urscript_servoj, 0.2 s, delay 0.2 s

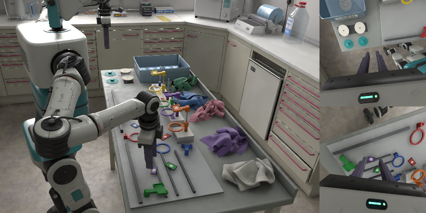R joints 104 122 -109 134 -98 82 -123, 235 -444 67, 12 8 -99, 69 71 14, 48. L joints 124 66 -104 109 -72 102 25, 400 330 255, 0 0 -100, -31 -95 0, 24. Torso joints 404. Base. Camera -183 -1126 738, 48 73 -49, 85 -53 3
servoj([1.8154, 2.1317, -1.9049, 2.3419, -1.7031, 1.4333, -2.1442]) # right
rq_move(159) # right
servoj([2.1644, 1.1461, -1.8155, 1.8974, -1.2485, 1.7764, 0.4396]) # left
rq_move(207) # left
set_torso([0.404])
set_base([0.000, 0.000, 0.0000])

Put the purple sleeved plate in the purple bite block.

servoj([1.7966, 2.1244, -1.9510, 2.3285, -1.7377, 1.3800, -2.1546]) # right
set_base([0.000, 0.000, -0.0001])
